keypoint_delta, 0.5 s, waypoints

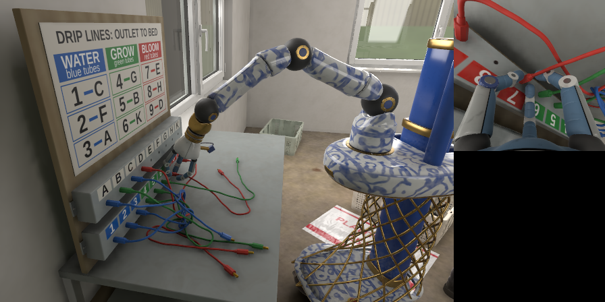R -173 460 861, -45 89 9, 1 11 -99, 21, tips 0 -19 146, 17 10 146, -14 10 146. Base. Camera 529, 0 40 92, 100 0 0

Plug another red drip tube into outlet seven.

R515473496511504516504503484t500495500i504503500m485504502 B500500500
